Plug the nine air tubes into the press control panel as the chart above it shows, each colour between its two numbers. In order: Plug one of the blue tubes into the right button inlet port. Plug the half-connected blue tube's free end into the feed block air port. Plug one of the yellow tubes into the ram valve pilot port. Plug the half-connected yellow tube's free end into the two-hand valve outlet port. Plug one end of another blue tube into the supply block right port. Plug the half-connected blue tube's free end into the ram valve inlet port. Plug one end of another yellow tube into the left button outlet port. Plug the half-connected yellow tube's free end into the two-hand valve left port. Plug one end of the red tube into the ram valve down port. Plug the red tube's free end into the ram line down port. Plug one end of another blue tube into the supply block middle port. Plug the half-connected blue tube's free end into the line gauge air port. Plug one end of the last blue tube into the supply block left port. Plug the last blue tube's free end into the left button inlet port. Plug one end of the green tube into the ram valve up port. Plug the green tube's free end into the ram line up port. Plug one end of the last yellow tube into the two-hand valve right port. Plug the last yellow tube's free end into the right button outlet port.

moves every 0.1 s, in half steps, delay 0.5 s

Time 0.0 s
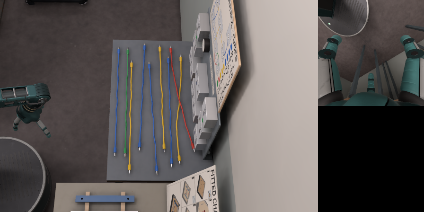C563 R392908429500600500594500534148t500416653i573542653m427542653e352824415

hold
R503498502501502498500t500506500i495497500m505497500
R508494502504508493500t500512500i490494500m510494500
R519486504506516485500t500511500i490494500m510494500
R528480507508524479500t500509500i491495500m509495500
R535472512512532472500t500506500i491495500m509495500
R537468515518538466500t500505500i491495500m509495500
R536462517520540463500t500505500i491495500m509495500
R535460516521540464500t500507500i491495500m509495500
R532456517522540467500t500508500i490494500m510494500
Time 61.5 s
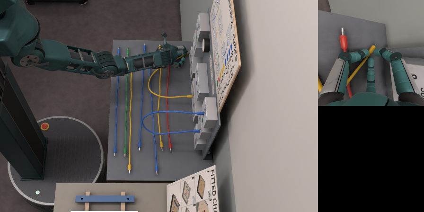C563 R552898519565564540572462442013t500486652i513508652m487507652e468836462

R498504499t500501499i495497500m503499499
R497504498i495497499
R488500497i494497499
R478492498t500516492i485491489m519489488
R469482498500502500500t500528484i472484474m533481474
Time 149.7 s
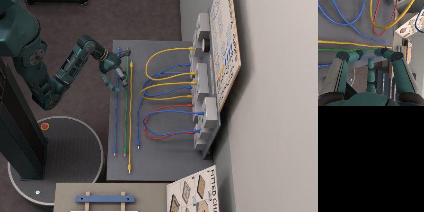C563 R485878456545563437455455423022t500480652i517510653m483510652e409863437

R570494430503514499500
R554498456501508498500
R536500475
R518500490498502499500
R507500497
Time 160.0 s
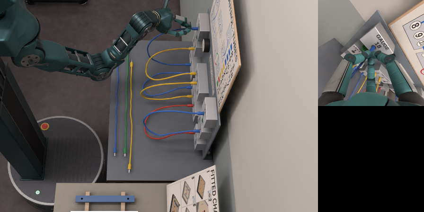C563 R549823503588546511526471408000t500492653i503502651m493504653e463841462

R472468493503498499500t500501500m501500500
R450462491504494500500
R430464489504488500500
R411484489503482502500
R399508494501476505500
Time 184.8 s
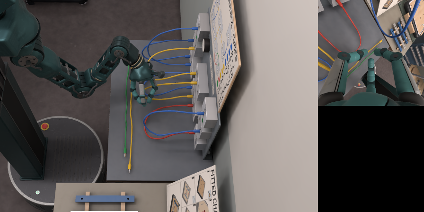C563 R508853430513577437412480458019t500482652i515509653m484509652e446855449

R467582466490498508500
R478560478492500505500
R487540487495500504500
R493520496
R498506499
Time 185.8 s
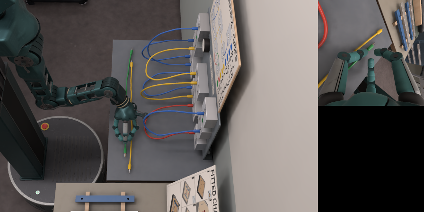C563 R491890407502572431415465461019t500482652i515509653m484509652e413863438

R493524484
R493522489
R496520495
R498514499
R498508499
hold
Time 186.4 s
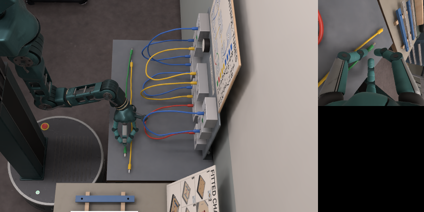C563 R490893405501572431414465462019t500482652i515509653m484509652e411863438

hold
Ri499499499
R502502501t500504500i495497499m504498500
R503504502i495497500
R503504502t500504500m504498500
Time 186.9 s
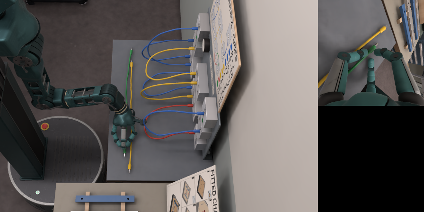C563 R489898404501572431414465462019t500482652i515509653m484509652e409863438

R503504502t500504500i496498500m504498500
R503504502t500504501i495497500m504498500
R502502504t500503501m504498500
Rt500504500i495497500m504497500
Rt500506500i500500499m505497500
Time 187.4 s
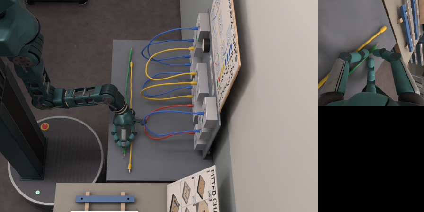C563 R490898404501572431414465462012t500486652i512507652m486508652e409863438

R502500501t500501499m506496499
R502494501501498498500m507496499
R510482506505494496500t500510495i491495495m511494493
R521466515507488492500t500523488i477487484m525486481
R538456527511480486500t500525486i476486482m527485478
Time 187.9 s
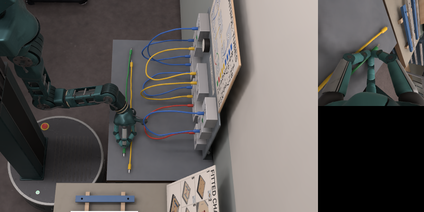C563 R490898405501572430414465462003t500490653i507504653m490506653e410863438

R549452536516472481500t500519490i483490488m522488484
R559454537518468478500
R562458537518466474500
R563464535518464469500
R561466531518464469500t500522487i480488485m525485480
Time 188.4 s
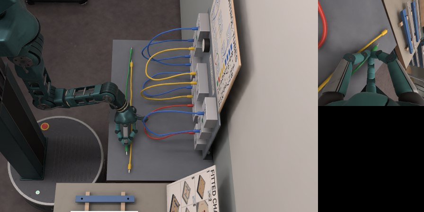C563 R493894407507574433415469457000t500491653i504502651m492504654e410863438

R558468528518466469500t500525484i476486480m529483475
R556472527517466468500t500528481i473485476m532481471
R554476523516466470500t500531478i471483472m535480466
R551478521516466470500t500534476i468482468m538478462
R551482521516466470500t500533476i469482469m537479463
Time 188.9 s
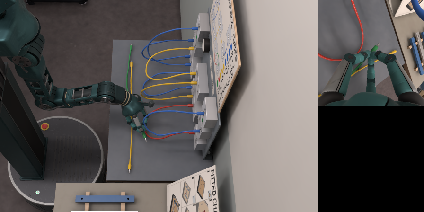C563 R509883417541577452428495431000t500491653i503502650m492504654e412863438

R549486520516466470500t500530480i472484474m534480469
R547490519516466470500t500524485i478487482m528484477
R545494518516466470500t500518490i484491489m521488485
R542504516515466471500
R537514515515466471500m521488484
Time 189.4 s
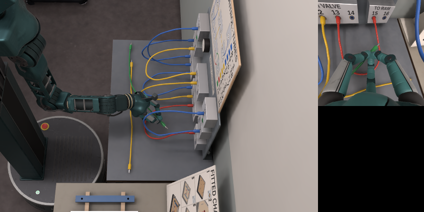C563 R525875425573566482456524413000t500492653i502501650m493504654e416863437

R530526513514468476500
R520536510514472480500t500521488i482490486m523487482
R510540506511478486500t500519489i484491488m521488484
R505538503508484491500
R502530501505488496500
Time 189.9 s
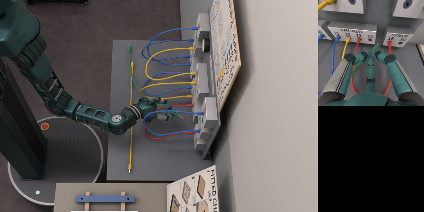C563 R539873431589541519498545411000t500491653i503502651m492504654e429861430

R500520500
R500510500500498500500
hold
hold
hold
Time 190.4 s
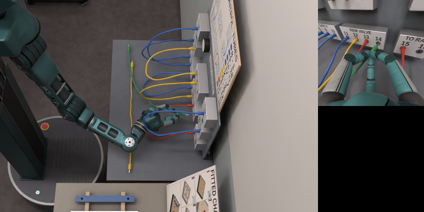C563 R543882433588524541524553419000t500491653i503502650m492504654e442856422

hold
hold
hold
hold
hold
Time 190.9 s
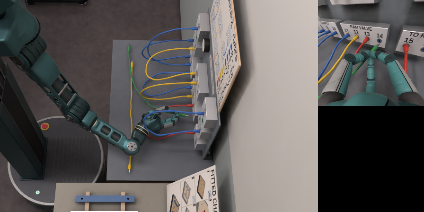C563 R543884433587523543526553419000t500491653i503502650m492504654e443855422

hold
hold
hold
R505502503
R510502506
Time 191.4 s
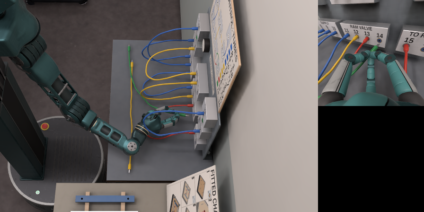C563 R543884433587524543526553419000t500491653i503502650m492504654e443855422

R515504509
R520504510
R520500505
R517496499
R510494492
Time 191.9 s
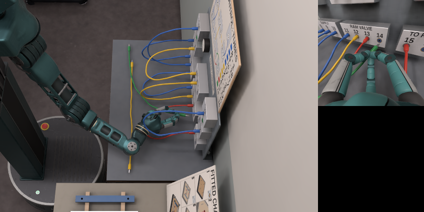C563 R544884434587524543525553419000t500491653i503502650m492504654e443855422

R507492488
R506492485
R508490486t500522487i480489484m525485480
R516492489t500525484i477487480m529483476
R525496494t500528482i474485477m532482472
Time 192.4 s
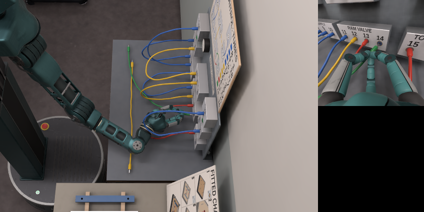C563 R548884435587524543526553419000t500491653i503502650m492504654e448853421

R533498496t500531479i471483473m535480467
R534498497t500533476i468482468m537478462
R533496499t500534475i467481467m538478462
R531498500t500532477i469482470m536479465
R529496499499504497500t500529480i472484474m533481469
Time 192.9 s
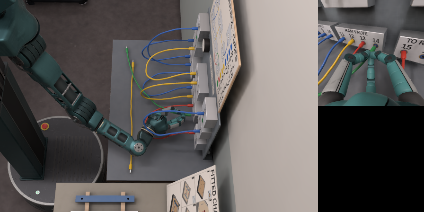C563 R550882432587524544526553419000t500492653i503502650m492504653e450851419

R525496496t500526483i476486479m530483475
R513498498t500522487i480488485m525485481
R500498500t500518490i484491489m521488485
R490500501t500517491i485491490m519489487
R485500502t500518490i484491489m520488485
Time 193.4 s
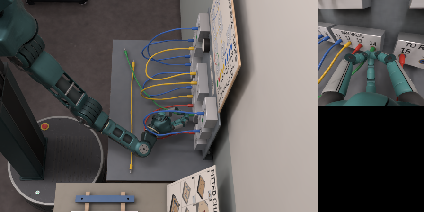C563 R553882432586524544526554420000t500492653i503501650m493504653e457846416

R487500502t500519489i483490488m521488484
Rt500520488i482490487m523487483
Ri481489486m523486482
Rt500521487i480489485m524486481
Rt500522486i479488484m525485480
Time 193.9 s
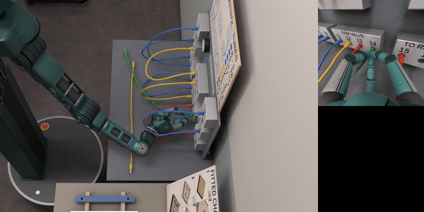C563 R552882431587523543526553419000t500492653i503502650m493504653e452850418

Rt500523486i478488483m526485479
Rt500524485i478487482m527484478
Ri477487481m528484477
Rt500525484i476486480m529484476
Rt500520487i480489484m524486480
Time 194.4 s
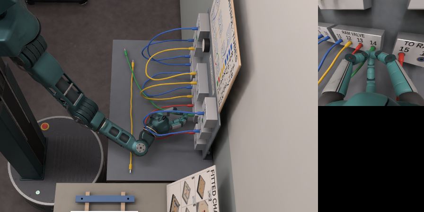C563 R552882431588523542525553419000t500492653i503502650m493504653e451850419

R495500501t500506494i495497495m509495491
R497500501t500490498i512507501m493504498
Rt500486500i517510503m488507500
R497500498t500485501m486508501
R496498495t500492501m491505501
R493492489t500498500m497502500
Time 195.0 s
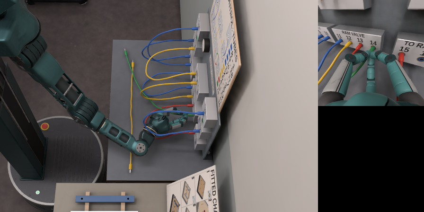C563 R552882432588523542525553419000t500492653i503502650m493504653e451850419

R488484486498500499500t500501500
R478474487495502497500
R468462491493504496500
R461450495490506494500
R453440505486508492500
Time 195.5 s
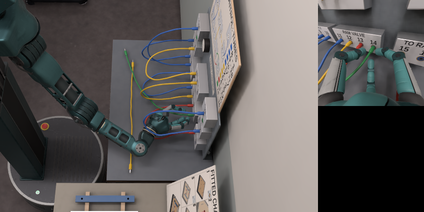C563 R551882431587523543525553419029t500476653i519511652m480512652e451850418

R445432514484508488500
R438424522482508487500
R431422531479504488500
R422426542475500487500
R417436553471496490500
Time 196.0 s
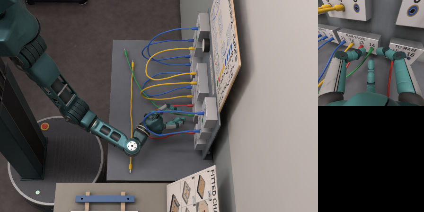C563 R544873428589523539525548416030t500477653i520512653m480512652e440856422

R415450566468490491500
R413470576467480492500
R415490584467472492500
R421510590468466495500
R428528594467462497500
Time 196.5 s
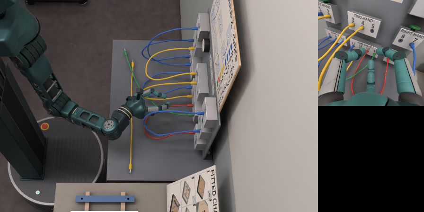C563 R524852436593521529524525406030t500477653i520512653m480512652e417863434

R437542595467458497500
R444552595470456496500
R451562594472454497500
R458566594470454499500
R466568592469454498500
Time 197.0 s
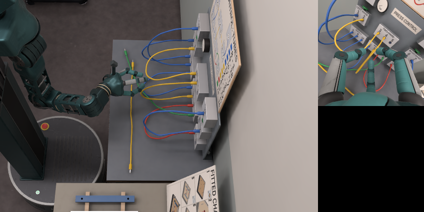C563 R503848456588525540542498409030t500477653i520512653m480512652e406863440

R473568589468456495500
R481570587468456495500
R492570584466458494500
R503564574468462495500
R510556562470468496500
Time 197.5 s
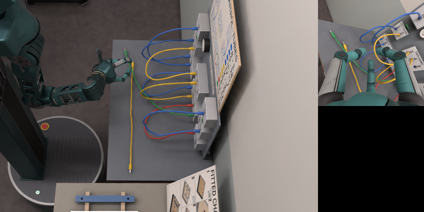C563 R488863482569538562572473436030t500477653i520512653m480512652e401863439

R512544542476476497500
R511528525482484499500
R507514511489492498500
R502506504
hold
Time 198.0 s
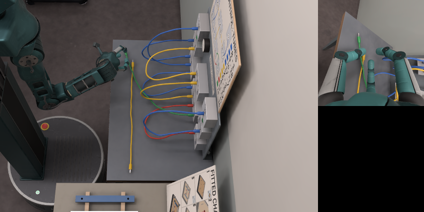C563 R483882505546555570587455478030t500477653i520512653m480512652e414863439

hold
R500500500
R501508505
R503516511
R503522514
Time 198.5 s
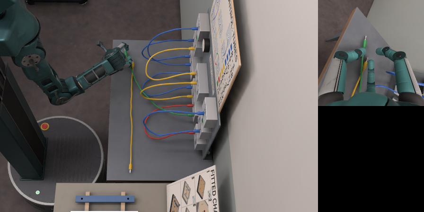C563 R485889511538564567587452497030t500477653i520512653m480512652e422862444

R502526513
R500522507
R496516502
R494512499
hold
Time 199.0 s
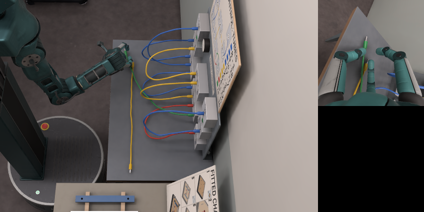C563 R486892513538564567587452496030t500477653i520512653m480512652e422862444

R498502499
hold
hold
hold
Rt500498501
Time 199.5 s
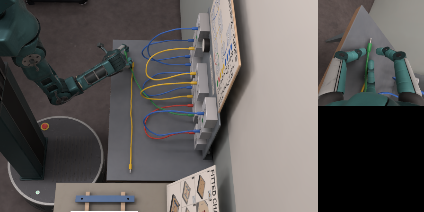C563 R485897514538564567587452496029t500478652i520512653m480512652e422862444

Rt500504501i495497500m503498501
R503502499
R503504499t500505500i495497500m504498500
R504504500t500506500i495497500m505497500
R503504499t500506500i495497500m505497500
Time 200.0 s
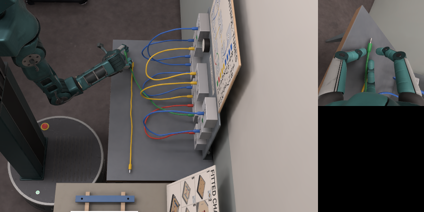C563 R485897514538564567587452496029t500478652i520512653m480512652e421862444

R504504498t500505500i495497500m505497500
R504504498t500506499i495497499m505497499
R503504499t500506499i495497499m506497499
R503504499t500506500i495497500
R503504499t500506500i496498500m506497499
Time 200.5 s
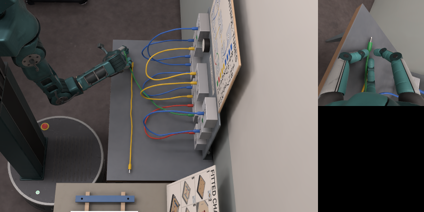C563 R486897514538564567587452496015t500486653i514508653m484509653e422862444

R503502499t500506499i495497500m502499499
R500498500500502500500t500503499i494496499
R495488497498506499500t500504498i495497498m504498498
R486476492497510498500t500516491i483490488m519489489
R476468474491516495500t500524485i474485478m528484480
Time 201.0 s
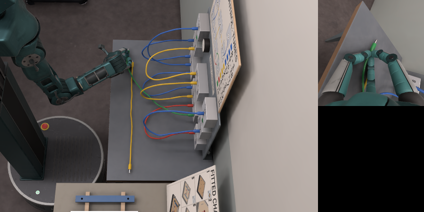C563 R486898514538564567587451496003t500492654i507504653m488507654e422862444

R468462448489524491500t500520488i479488483m522487485
R469464423486530489500t500522487i478487482m522487484
R478470401482530487500t500525485i475485479m525485481
R489476386482528487500t500528482i471483475m529484477
R497482380484524488500t500530479i468482470m531482472
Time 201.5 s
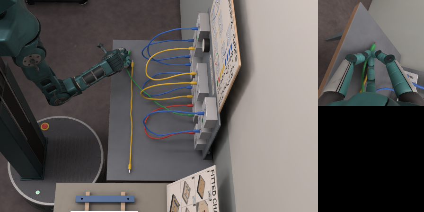C563 R484894511544565561586450492000t500493654i504503653m492505652e418863442

R507486379482522487500t500533476i466480465m534480468
R514486378482522487500t500536473i463479461m536479464
R519488378481520489500
R524492377483520490500
R532492379484520488500t500535473
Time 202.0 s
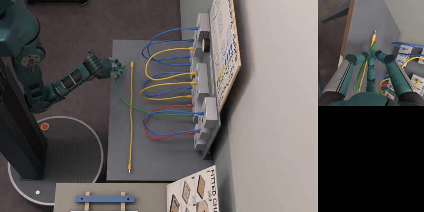C563 R479886486563567540577440480000t500493654i504502653m493504652e403863435

R540492382482520487500
R550494385482522487500
R559496389485522486500
R571498396485524486500
R581498404484524488500
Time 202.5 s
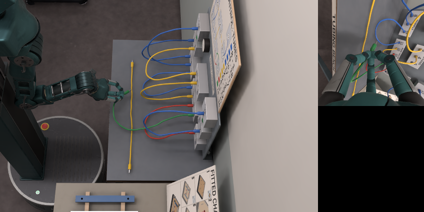C563 R485883450576563515565428476000t500493654i504502652m493504652e393861439

R591498417484524488500
R603500429486526489500
R613502444487528490500
R620504459487526490500
R617506476489524491500
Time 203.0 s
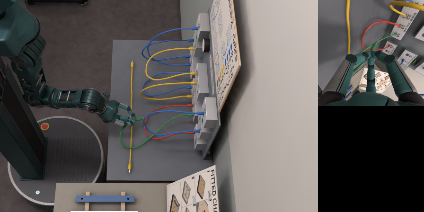C563 R499881423583555493552418475000t500493654i504502652m493504652e402863441

R607506489492522493500
R584504496494516494500
R557502501495510497500
R533502503498506499500
Rt500533476i465480465m534481468
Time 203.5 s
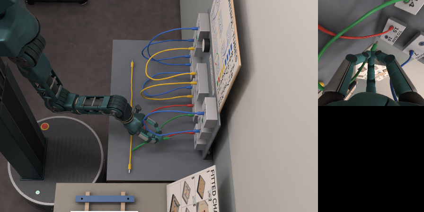C563 R528881406583544467538411476000t500493654i504502652m493504652e423862435

Rt500528481i471483473m528484476
R500500500t500522486i477487481m522487483
Rt500519489i480489485m518489487
hold
hold
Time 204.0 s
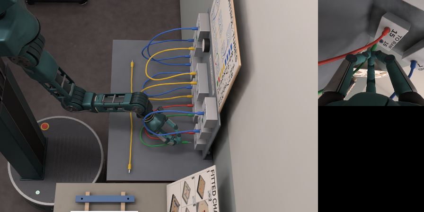C563 R544882405580540455532408475000t500493654i504502652m493504652e440858434

hold
hold
hold
R505496499
R510492499
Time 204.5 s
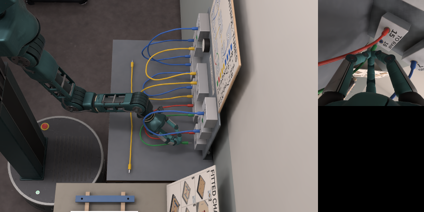C563 R544882405580540455532409475000t500493654i505503653m493504652e440858434

R517492499
R519496500
R518502501500500496500
R520504502500500493500
R521504503501500491500
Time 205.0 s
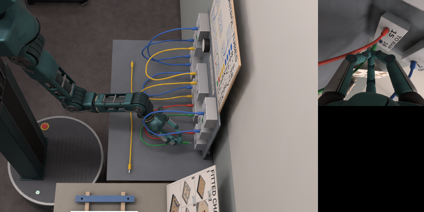C563 R545881404580540455532409475000t500493654i505503653m493504652e441857434

R527502502501496491500t500521487i478487483m521488485
R534500502500494493500t500524485i474485479m524486481
R538498502499494495500t500527482i471483475m528484477
R538498502t500530479i468482470m531482473
R538498502t500532477i466480466m533481469
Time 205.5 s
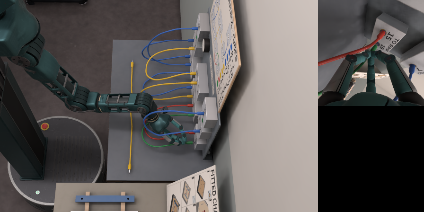C563 R550882404581538455529408475000t500493654i505503653m493504652e444856434

Rt500529480i469482472m529483475
R530498501t500525484i474485478m525486480
R514498499t500521487i478487483m520488485
R501500498t500517491i483490488m515491490
R494500499t500516491i484491489m514492491
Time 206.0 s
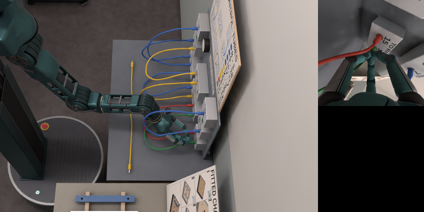C563 R554882405584534457526407476000t500494653i504502652m493504651e446855434

R489500498t500517491i483490488m515491490
R491500499t500518490i481489487m516491489
R494500499t500519489i480489486m517490488
Ri479488485m518490487
Rt500520488i478488484m519489486
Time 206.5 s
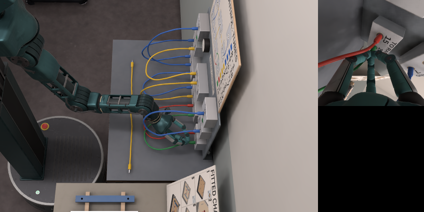C563 R553882405584534457526406476000t500493654i505503653m493504651e445856434

Rt500521487i478487483m520489485
Rt500517489i481489486m516491488
R498500499t500504495i495497494m505497495
R500500500t500490498i509505499m492505500
Rt500486499i513508500m488507501
Rt500485500m488507502
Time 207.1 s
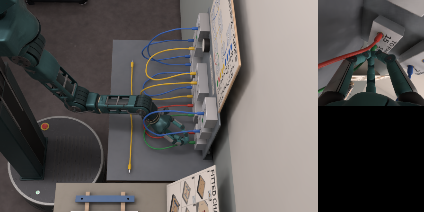C563 R552882405584533458525406476000t500493654i505503653m493504651e443857434

R496496502t500489501m493504502
R487492506500498500500t500493501m498501501
R474488508500494500500
R454484503502488501500t500499500
R432480492503480502500t500501500
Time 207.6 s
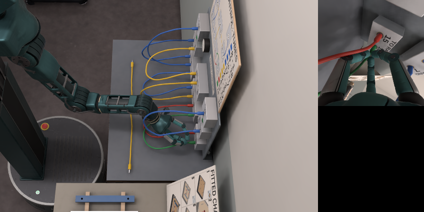C563 R552882405584534458525406476011t500485652i511506651m488507651e443857434

R409480485504472505500t500503500
R393482485506466506500t500504500
R384488496509466508500
R383494512513468510500t500502500
R393500534514472511500
